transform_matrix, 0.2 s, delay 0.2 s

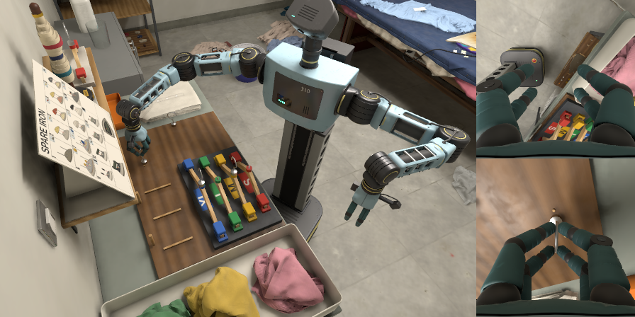R 512 -487 98, 0 0 -100, 61 -79 0, 1, tips 19 -7 131, 19 10 131, -19 8 132, -19 -9 132. L 359 379 229, 0 0 -100, 100 0 0, 54, tips 18 35 131, 19 -35 131, -19 -34 131, -19 35 131. Base. Camera 1030 374 1091, -55 -38 -75, -58 81 2
right matrix: 0.789 0.614 -0.001 0.512 0.614 -0.789 0.001 -0.487 0.000 -0.002 -1.000 0.098; gripper: 0.001; thumb: 0.019 -0.007 0.131; index: 0.019 0.010 0.131; middle: -0.019 0.008 0.132; ring: -0.019 -0.009 0.132
left matrix: 0.004 1.000 -0.003 0.359 1.000 -0.004 -0.001 0.379 -0.001 -0.003 -1.000 0.229; gripper: 0.054; thumb: 0.018 0.035 0.131; index: 0.019 -0.035 0.131; middle: -0.019 -0.034 0.131; ring: -0.019 0.035 0.131
base: 0.000 0.000 0.000

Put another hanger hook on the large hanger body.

right matrix: 0.718 0.696 -0.003 0.509 0.696 -0.718 0.001 -0.457 -0.001 -0.003 -1.000 0.126; gripper: 0.000; thumb: 0.019 -0.005 0.131; index: 0.019 0.007 0.130; middle: -0.019 0.005 0.130; ring: -0.019 -0.006 0.130
left matrix: 0.005 1.000 -0.003 0.359 1.000 -0.005 0.000 0.379 0.000 -0.003 -1.000 0.229; index: 0.019 -0.036 0.131; middle: -0.019 -0.035 0.131; ring: -0.019 0.035 0.130
